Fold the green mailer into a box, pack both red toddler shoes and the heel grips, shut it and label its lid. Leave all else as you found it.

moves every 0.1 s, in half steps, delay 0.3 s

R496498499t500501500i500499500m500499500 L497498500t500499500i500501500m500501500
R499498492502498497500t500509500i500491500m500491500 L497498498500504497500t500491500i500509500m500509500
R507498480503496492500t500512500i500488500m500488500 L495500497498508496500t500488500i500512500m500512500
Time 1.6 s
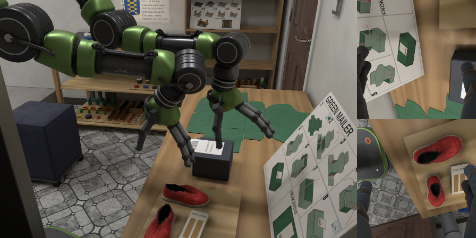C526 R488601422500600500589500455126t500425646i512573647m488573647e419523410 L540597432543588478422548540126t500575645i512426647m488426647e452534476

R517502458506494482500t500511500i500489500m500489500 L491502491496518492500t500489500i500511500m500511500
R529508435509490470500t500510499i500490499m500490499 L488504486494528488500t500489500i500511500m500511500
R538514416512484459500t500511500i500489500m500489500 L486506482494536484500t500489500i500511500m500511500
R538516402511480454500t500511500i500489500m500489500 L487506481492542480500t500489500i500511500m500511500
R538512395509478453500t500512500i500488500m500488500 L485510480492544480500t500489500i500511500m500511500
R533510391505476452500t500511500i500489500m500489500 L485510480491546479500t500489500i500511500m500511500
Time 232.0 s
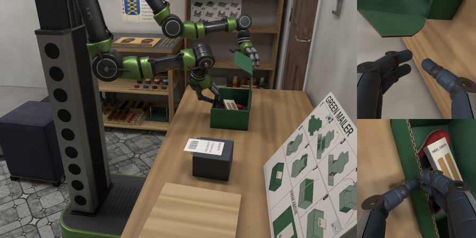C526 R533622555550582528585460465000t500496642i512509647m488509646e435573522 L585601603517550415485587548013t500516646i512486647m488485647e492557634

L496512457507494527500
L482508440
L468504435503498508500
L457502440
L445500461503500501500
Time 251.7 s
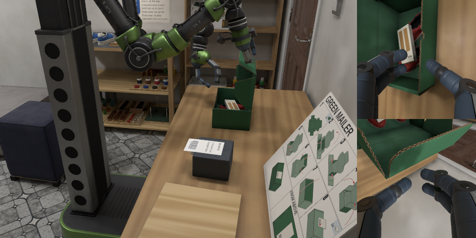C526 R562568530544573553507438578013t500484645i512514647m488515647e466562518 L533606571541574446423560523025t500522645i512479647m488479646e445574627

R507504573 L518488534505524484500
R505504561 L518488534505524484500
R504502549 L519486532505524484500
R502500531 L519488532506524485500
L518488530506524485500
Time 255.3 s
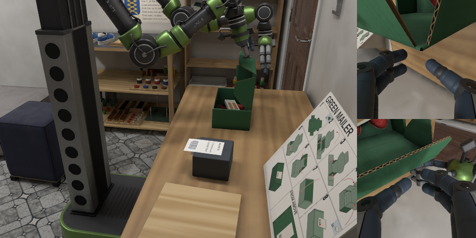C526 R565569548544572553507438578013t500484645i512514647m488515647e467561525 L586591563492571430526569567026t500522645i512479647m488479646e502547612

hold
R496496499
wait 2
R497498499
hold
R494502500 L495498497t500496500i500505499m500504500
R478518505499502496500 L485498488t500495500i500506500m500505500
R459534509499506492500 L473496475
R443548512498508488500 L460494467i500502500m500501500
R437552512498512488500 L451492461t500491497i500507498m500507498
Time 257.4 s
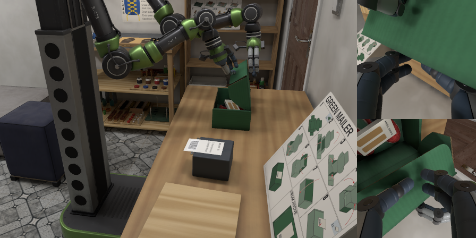C526 R551589551556568547507439579010t500487644i512514647m488515647e441572524 L571590550493571430527569567012t500515645i512486647m488486646e491556608

R462548506514510516500t500494502 L444510508497492491500
R460550507514512518500 L444514508497492491500
R460552507515512520500 L444518510499494492500i500498500
R462550506515512520500 L446522509500494494500
R462546506514512518500t500502500 L453524509500494494500
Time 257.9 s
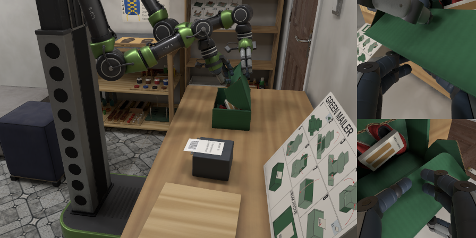C526 R545597552554569548514436575014t500483646i512514647m488515647e435573523 L563591551500570429527568568012t500516645i512487646m488486646e480563611

R464538506513510519500t500504499 L456526508498494494500i500498500
R466530507509508516500 L462524506i500498501
R470524506508506512500 L466524507499496496500i500500501
R472522505m500499499 L470522506499496496500i500501500
R476520504 L472522505499496496500
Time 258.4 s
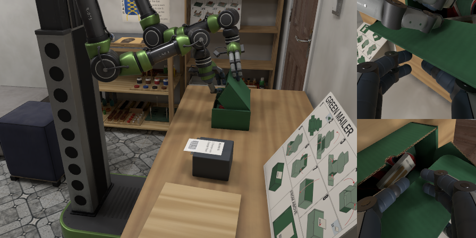C526 R538606553549570551528432568015t500483646i512514647m488516647e432573522 L555595552507570429527568569013t500516645i512485646m488486646e469568615

R480518504501502502500 L476522504
R484516503 L478522505499498498500
R486516502 L482520504t500502501
R486516502m500502501 L482522504500498500500
R485510501 L482524504
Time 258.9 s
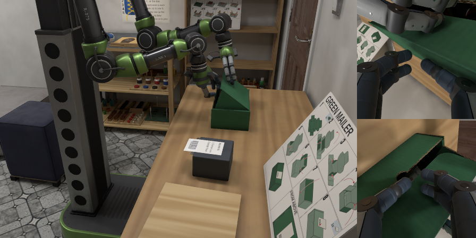C526 R533611554547571552532431565012t500484646i512514647m488513645e428574522 L550599553510569428527567569012t500515645i512485647m488486646e463570617

R482500497m500503502 L480528504t500503501
R477492487 L478532505
R472484473m500504502 L478534505
R470480453 L482536504
R470476436m500501500 L484534503t500503501
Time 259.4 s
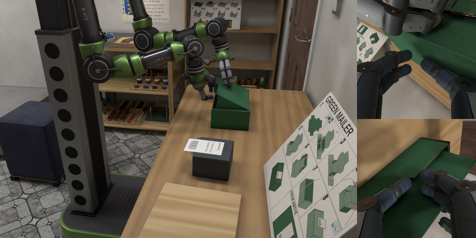C526 R530613554547571552532431565013t500484646i512514647m488513646e425574521 L547604554511569428527567569012t500515645i512485647m488486646e460571619

R471474423m500499499 L488532502
R473472418 L490528501
R474472416 L492524503
R478474419 L494522502
R481478430
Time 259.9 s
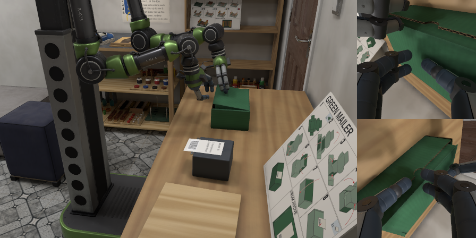C526 R525609544548571552532431565013t500484646i512514647m488515647e420574520 L544610554511569428527567569013t500516646i512485647m488486646e457572620

R484482446 L496508501
R489488466 Lt500502500
hold
hold
hold
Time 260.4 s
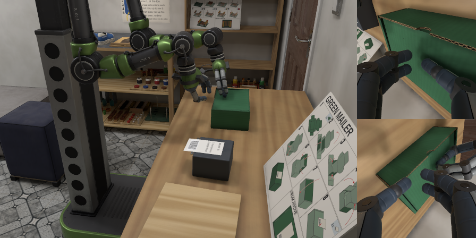C526 R522604530547571552532431565013t500484646i512514647m488515646e417574520 L544613554511569428527567569012t500516646i512485647m488486646e456572620

Lt500503501
hold
hold
hold
R501500502
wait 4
R495486491t500494499i500507499m500507500 Lt500511501i500493500m500493500
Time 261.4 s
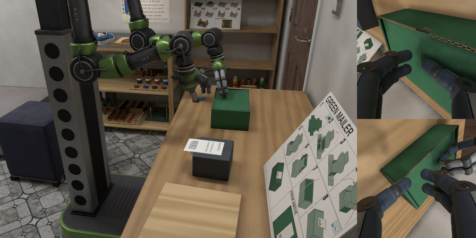C526 R522604529547571552532431565013t500484646i512514647m488515646e418574520 L544613554511569428527567569012t500516645i512485647m488486646e456572620

R492474477501504497500 Lt500512501
R484464453503512495500i500506500 Lt500513501i500494500
R477466430506522492500 Lt500512501
R469476411509532489500 L499500503t500512502
R462488399510540486500 L499496503t500512502
R459498394511546484500 L499488504t500512503
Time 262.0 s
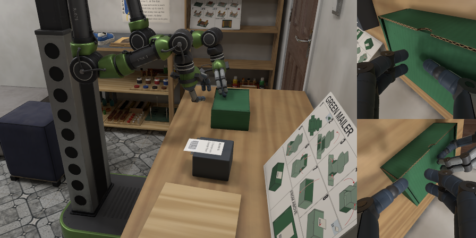C526 R520601525550570551533430564025t500478645i512520646m488521647e416574521 L543612554511569428527568569022t500519644i512479647m488480646e456572620

R458504392511550484500 L503480503t500512503
R458506392511550484500 L509466501
R458506392511550484500 L518454498501498502500
R457506390511550484500 L537446492498492507500t500501500
R457506390511550484500 L559448487496484512500t500493499
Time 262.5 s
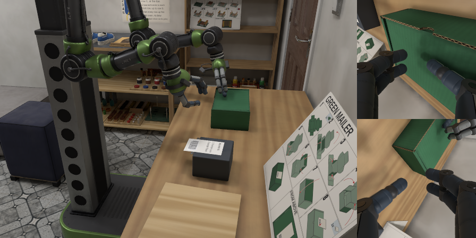C526 R514599505568561540542423548026t500478645i512521647m488522647e406573526 L543611554511569428527567569030t500527646i512479647m488479646e456572620

R457506390511550484500 L580462482492476520500t500491499
R458506392511550484500 L596474479489470525500
R458506392511550484500 L606482478489466529500
R458506392513550483500 L606486478489464529500
R458504392513552483500 L591488481491468524500
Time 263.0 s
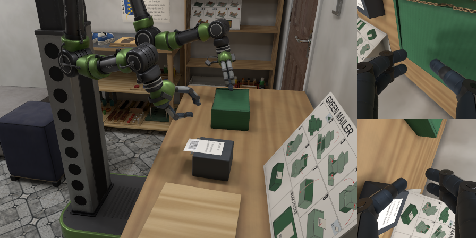C526 R507600483584551519545415527026t500478645i512521647m488522647e404572534 L553602552512568428516571569029t500525646i512479647m488479646e468568615

R458506392511550484500 L569490486494474519500
R459504394511550484500 L542492493496484512500
R462504397512548485500
R467504412511540488500
R474504433508532491500
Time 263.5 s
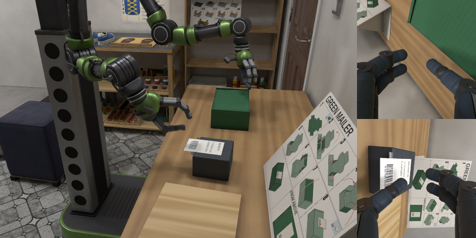C526 R499601460591540492540408503026t500478645i512521647m488522647e408572537 L572600548516565426489576565027t500523646i512479647m488479646e485560610

R482502458504520494500
R491500480
hold
R497498499
hold
